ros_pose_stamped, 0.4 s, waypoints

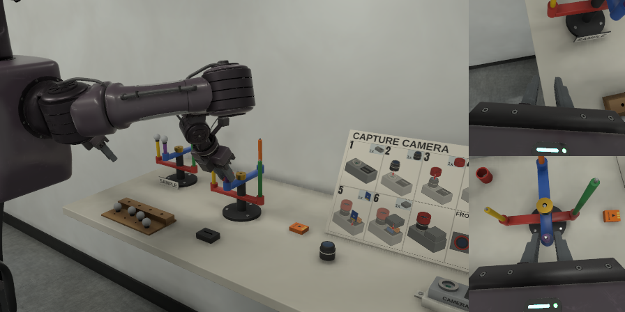R 542 -216 995, 57 -1 -82, -1 -100 0, 25. L 524 284 964, 51 -15 -85, -28 -96 0, 25. Base. Camera -416 -997 1483, 74 58 -33, 61 -79 -3
right_pose: {position: {x: 0.5424, y: -0.2163, z: 0.9953}, orientation: {x: 0.954, y: -0.007, z: 0.300, w: 0.003}}
right_gripper: {position: 0.0251}
left_pose: {position: {x: 0.5245, y: 0.2844, z: 0.9642}, orientation: {x: 0.951, y: -0.137, z: 0.273, w: 0.041}}
left_gripper: {position: 0.0253}
base: {forward: 0.0000, left: 0.0000, turn_left: 0.000}

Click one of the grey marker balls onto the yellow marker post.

right_pose: {position: {x: 0.4742, y: -0.1998, z: 1.0602}, orientation: {x: 0.954, y: 0.051, z: 0.296, w: -0.015}}
right_gripper: {position: 0.0311}
left_pose: {position: {x: 0.5242, y: 0.2845, z: 0.9644}, orientation: {x: 0.951, y: -0.136, z: 0.273, w: 0.042}}
base: {forward: 0.0000, left: 0.0001, turn_left: 0.000}
